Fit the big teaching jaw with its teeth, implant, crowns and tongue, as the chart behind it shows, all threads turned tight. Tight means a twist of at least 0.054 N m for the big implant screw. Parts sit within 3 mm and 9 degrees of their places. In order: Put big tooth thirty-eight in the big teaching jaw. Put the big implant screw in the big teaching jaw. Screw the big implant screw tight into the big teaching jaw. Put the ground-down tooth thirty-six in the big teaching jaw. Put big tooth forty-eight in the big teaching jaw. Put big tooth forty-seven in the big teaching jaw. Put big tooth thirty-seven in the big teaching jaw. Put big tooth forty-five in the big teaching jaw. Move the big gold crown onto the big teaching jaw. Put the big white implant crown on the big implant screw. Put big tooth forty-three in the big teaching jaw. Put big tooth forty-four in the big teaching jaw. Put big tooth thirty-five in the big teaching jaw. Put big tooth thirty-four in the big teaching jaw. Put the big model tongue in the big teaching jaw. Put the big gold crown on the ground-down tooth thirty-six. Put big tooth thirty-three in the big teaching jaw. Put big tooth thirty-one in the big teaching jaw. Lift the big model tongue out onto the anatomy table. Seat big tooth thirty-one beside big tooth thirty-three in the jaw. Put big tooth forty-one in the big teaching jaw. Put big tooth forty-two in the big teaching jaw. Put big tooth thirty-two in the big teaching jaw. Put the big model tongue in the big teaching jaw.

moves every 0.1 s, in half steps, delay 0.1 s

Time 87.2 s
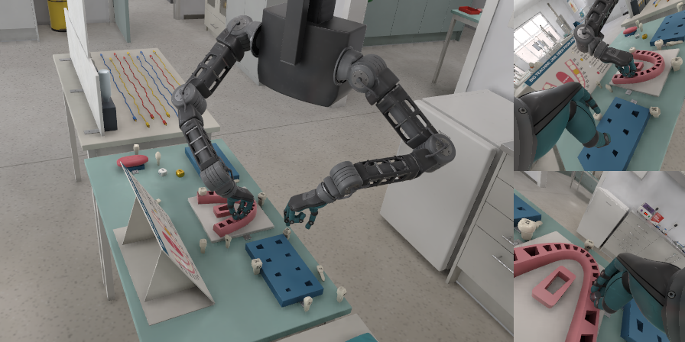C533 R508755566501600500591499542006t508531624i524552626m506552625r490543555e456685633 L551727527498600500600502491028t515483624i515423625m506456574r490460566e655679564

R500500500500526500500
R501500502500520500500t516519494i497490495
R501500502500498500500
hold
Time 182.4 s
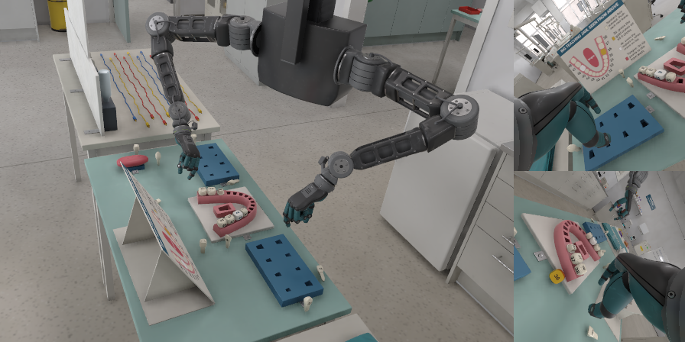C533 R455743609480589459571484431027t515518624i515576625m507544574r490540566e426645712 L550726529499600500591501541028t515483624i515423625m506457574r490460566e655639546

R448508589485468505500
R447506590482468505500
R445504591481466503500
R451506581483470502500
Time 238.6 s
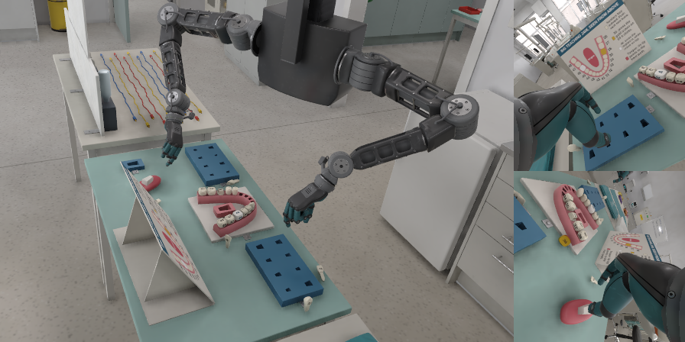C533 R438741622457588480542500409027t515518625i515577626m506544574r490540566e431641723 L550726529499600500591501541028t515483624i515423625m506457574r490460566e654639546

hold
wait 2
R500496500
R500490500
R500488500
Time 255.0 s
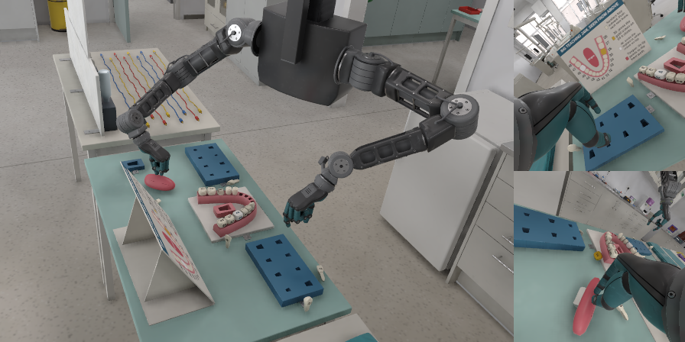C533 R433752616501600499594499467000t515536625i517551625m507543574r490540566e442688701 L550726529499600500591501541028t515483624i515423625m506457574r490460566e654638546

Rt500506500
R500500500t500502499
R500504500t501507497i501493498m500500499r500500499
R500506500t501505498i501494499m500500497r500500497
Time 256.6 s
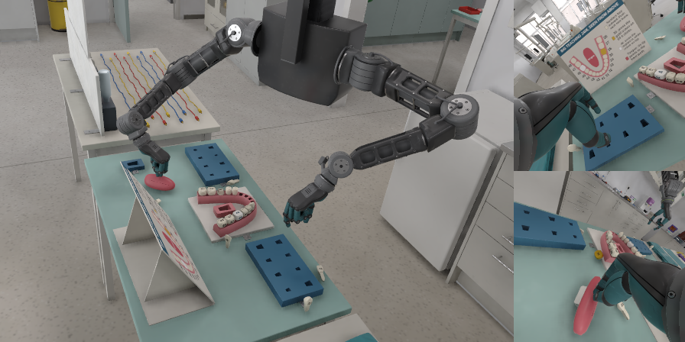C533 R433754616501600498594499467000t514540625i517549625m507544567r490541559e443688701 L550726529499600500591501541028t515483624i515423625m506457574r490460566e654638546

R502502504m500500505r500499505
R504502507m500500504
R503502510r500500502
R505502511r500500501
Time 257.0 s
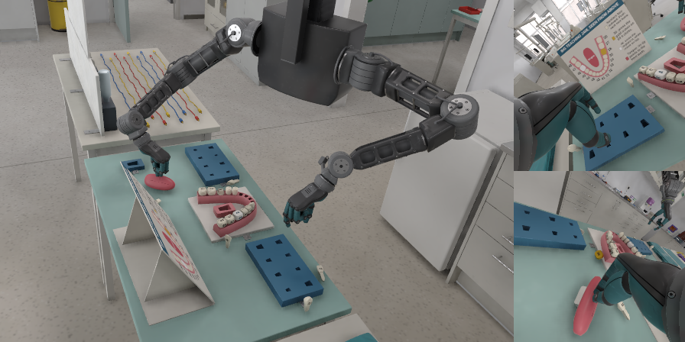C533 R433754617500600498594499467000t514538625i517549625m507543572r490540564e443688702 L550726529499600500591501541028t515483624i515423625m506457574r490460566e654638546

R505502511r500500501
R504502512
R504502512
R505502513m500500501
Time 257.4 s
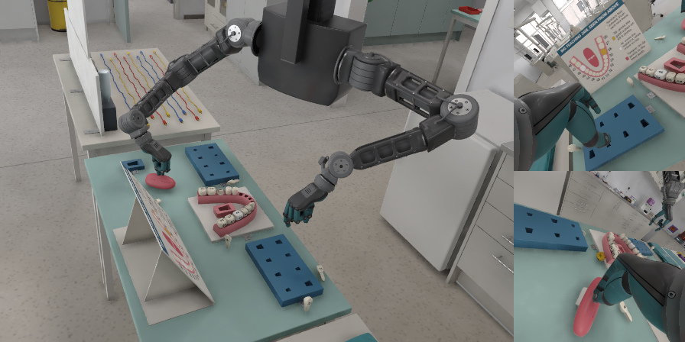C533 R434754619500600498594499467000t513539625i517550625m507543574r490540566e443687704 L550726529499600500591501541028t515483624i515423625m506457574r490460566e654638546

R505502513t502504499
R505504513
R504506512
R504506512
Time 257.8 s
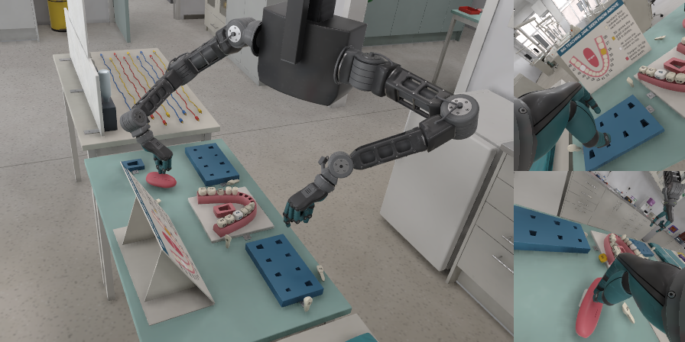C533 R435753621500600498594499467000t513540625i517550625m507543574r490540566e443686706 L550726529499600500591501541028t515483624i515423625m506457574r490460566e654638546

R504506512
R504506512
R503506510
R502506508
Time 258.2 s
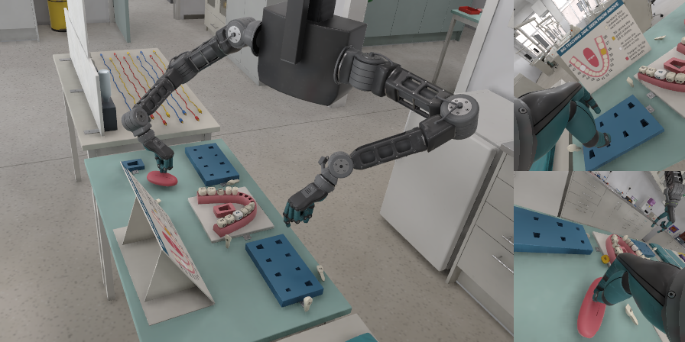C533 R436754624500600499594499467000t514540625i517550625m507543574r490540566e443685709 L550726529499600500591501541028t515483624i515423625m506457574r490460566e654638546

R500504504
Ri500501500
hold
R500500500t501503499
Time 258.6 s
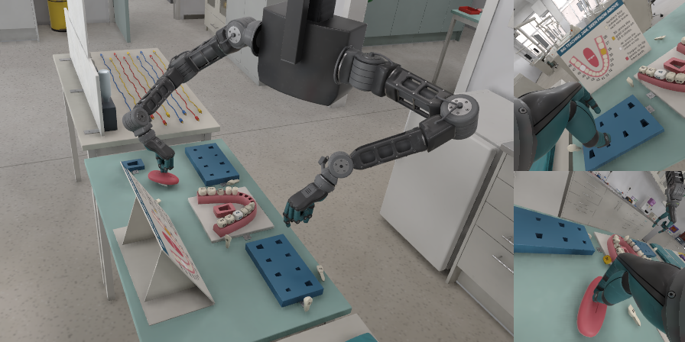C533 R436755625500600499594499467000t514539625i517550625m507543574r490540566e444685710 L550726529499600500591501541028t515483624i515423625m506457574r490460566e654639546

hold
hold
hold
R500496500
R500492500
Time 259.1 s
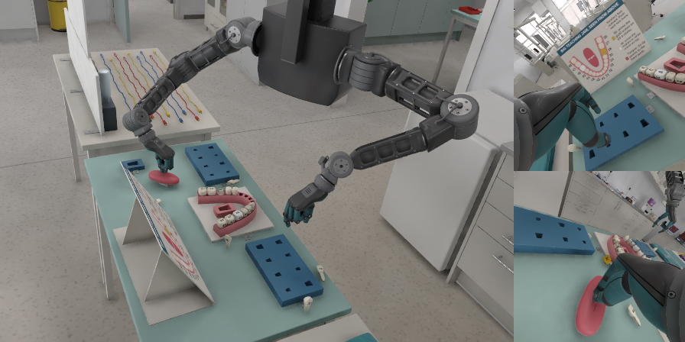C533 R436755625501600498594499467000t514539625i517550625m507543574r490540566e443685710 L550726529499600500591501541028t515483624i515423625m506457574r490460566e654638546

R500484496
R497476490t501503499i500502500
R494468479t501494501i499511503
R488464468t500477501i498526503
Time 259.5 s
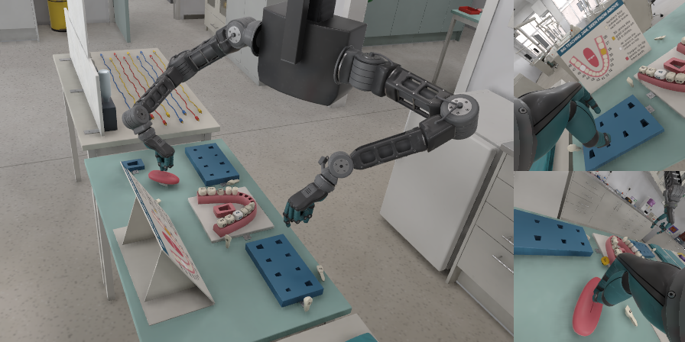C533 R436751624500600499594499467000t514539625i517550625m507543574r490540566e442684709 L550726529499600500591501541028t515483624i515423625m506457574r490460566e654638546

R486464458t501468499i498534501
R485466456t500472498i499530498
R489474465i500521497
R494484479i500509498
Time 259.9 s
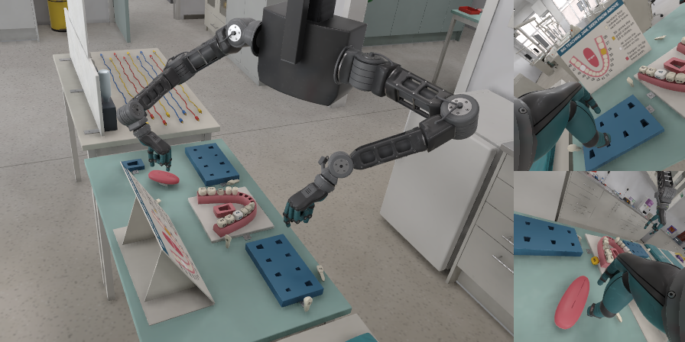C533 R433744616501600498595499467037t515510625i515581628m507543574r490540566e441685703 L550726529499600500591501541028t515483624i515423625m506457574r490460566e654638546

R495494491t501498500i500501499
hold
hold
Rt500501500
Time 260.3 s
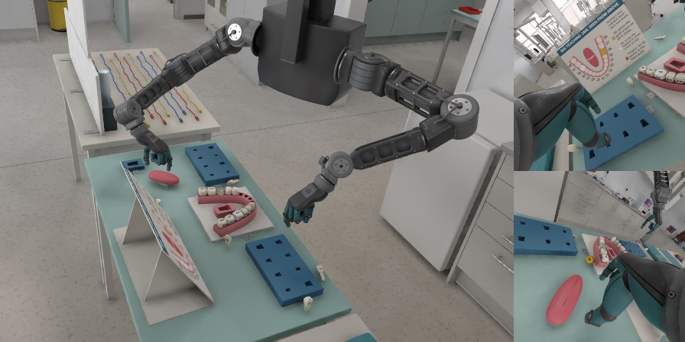C533 R432742613501600499595499467047t516504624i515589625m507543574r490540566e440686700 L550726529499600500591501541028t515483624i515423625m506457574r490460566e654638546

Rt500498500i500504500
R499500503500508500500
R498502505500518500500
R496504513500536500500
R491506518500556500500
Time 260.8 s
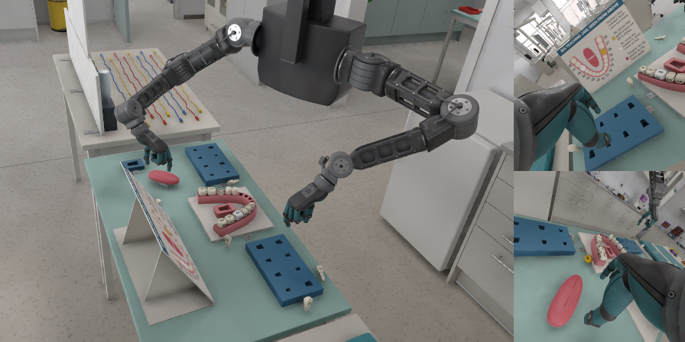C533 R432742614501600499591499459051t515502624i515593625m507543574r490540566e440685702 L550726529499600500591501541028t515483624i515423625m506457574r490460566e654638546

R488506524500570500500
R486508525500576500500
R486508525500582500500
R488508524500586500500
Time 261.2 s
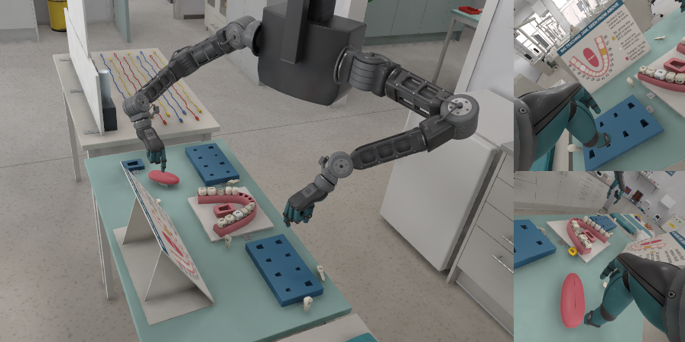C533 R428744619500600499552499414051t515502624i515593625m507543574r490540566e446681720 L550726529499600500591501541028t515483624i515423625m506457574r490460566e654638546

R488506526500584500500e546490564
R488506524500580500500e555506551
R488506522500574500500e561520536
R489506519500566500500
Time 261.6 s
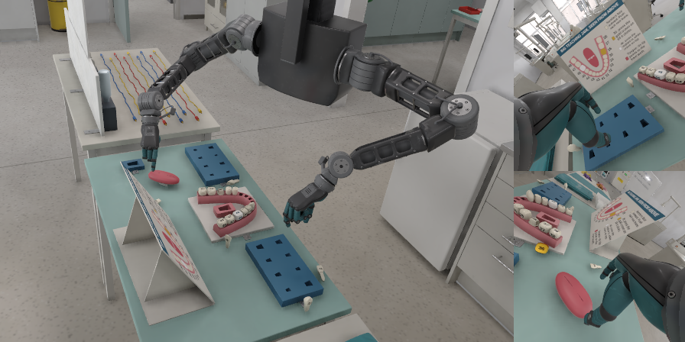C533 R426745625500600500496500400051t515502624i515593625m507543574r490540566e457681731 L550726529499600500591501541028t515483624i515423625m506457574r490460566e654638546

R493506513500548500500
R496504509500528500500
R497502504500512500500
R498500501
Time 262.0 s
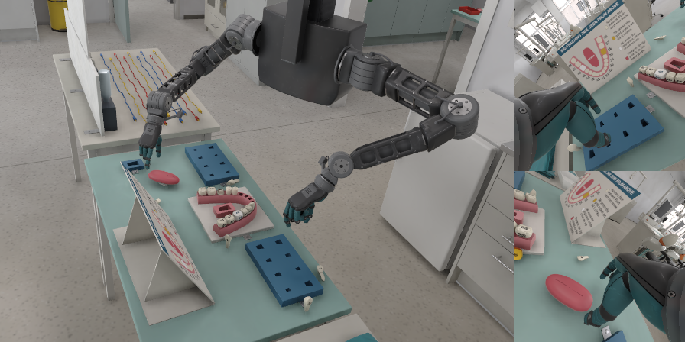C533 R424746627501600499472500404051t515502624i515593625m507543574r490540566e464685733 L550726529499600500591501541028t515483624i515423625m506457574r490460566e654638546

hold
hold
R510504497
R519512493
R532520488
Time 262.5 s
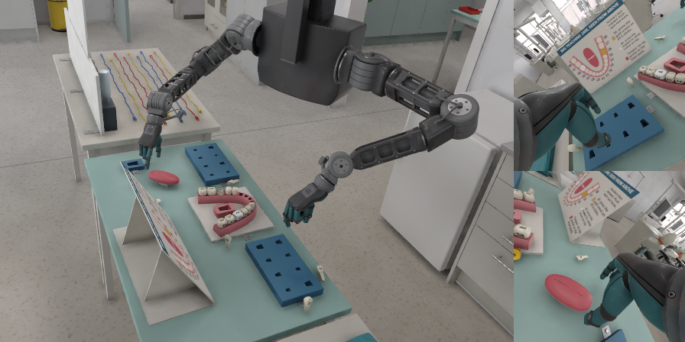C533 R426746627501600499471500404051t515502624i515593625m507543574r490540566e465686733 L550726529499600500591501541028t515483624i515423625m506457574r490460566e654638546

R542526486499500503500t500503500i500496500
R542534486t500505500i500495500m500500499
R535542489t500503500i500497500m499500500
R520542495t500506500i500494500m500500499
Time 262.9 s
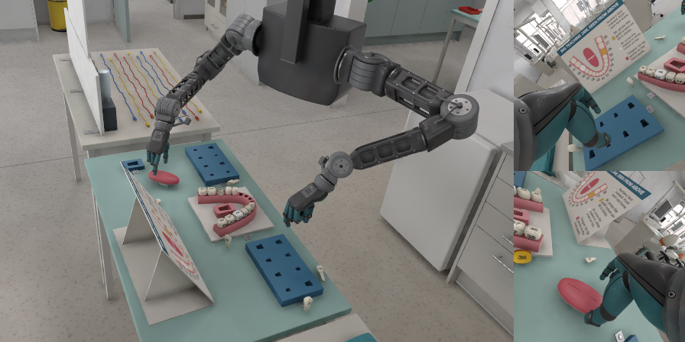C533 R433752624500600499471499404047t515504624i515589625m507543574r490540566e470690731 L550726529499600500591501541028t515483624i515423625m506457574r490460566e654638546

R508538498t500499500i499500500m500500501
R502528499t500499500i500501500
R500518500
R500510500500502500500
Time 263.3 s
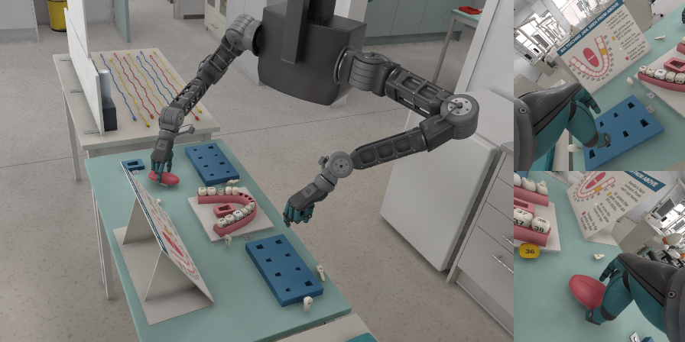C533 R435759623500600499471499404044t515506624i515587625m506543575r490540566e472693730 L550726529499600500591501541028t515483624i515423625m506457574r490460566e654638546

Rm500500499
hold
Rt500505500i500495500
hold
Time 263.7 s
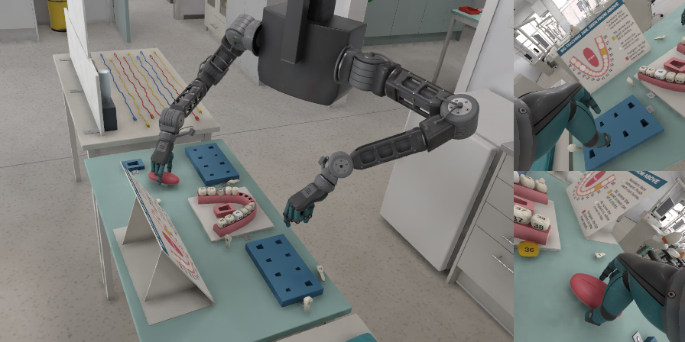C533 R435761623500600499471499404045t515506624i515588625m506543574r490540566e473694729 L550726529499600500591501541028t515483624i515423625m506457574r490460566e654638546

Ri500495500
Rt500504500i500495500
Ri500495500
Rt500503500i500495500
Rt500503500i500501500
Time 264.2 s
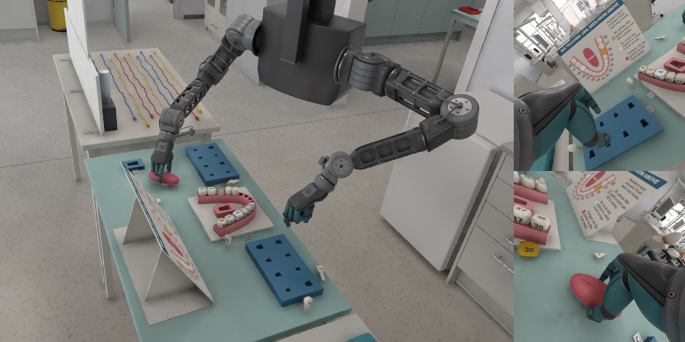C533 R435761623500600499471499404035t515512624i515580625m506543574r490540566e473694729 L550726529499600500591501541028t515483624i515423625m506457574r490460566e654638546

Ri500497500
Rt500508499i501491499m500500498r500500498
Rt500513498i501484498m500500497r500500497
Rm500500497
Rt501515498i501484498m500500497r500500497
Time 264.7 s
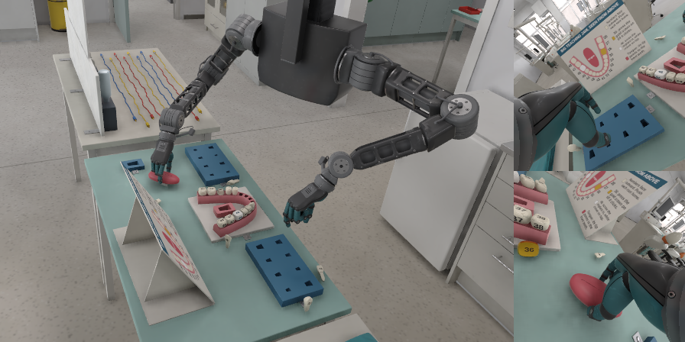C533 R435761623500600499471499404033t515513624i515578625m506543571r490540563e473694729 L550726529499600500591501541028t515483624i515423625m506457574r490460566e654638546

Rm500500497r500500497
Rm500500497
Rm500500497r500500497
R500498500
R500486500m500500497r500501497
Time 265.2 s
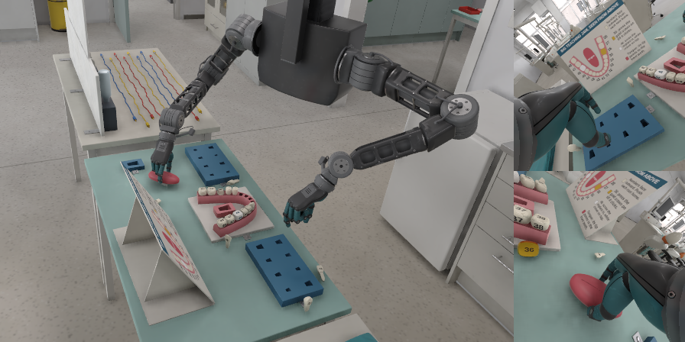C533 R435761623500600499471499404032t515513624i515578625m506544567r490540559e473694729 L550726529499600500591501541028t515483624i515423625m506457574r490460566e654638546

R500472500
R499452498
R501432497m500501498r500501499
R511422490500494500500
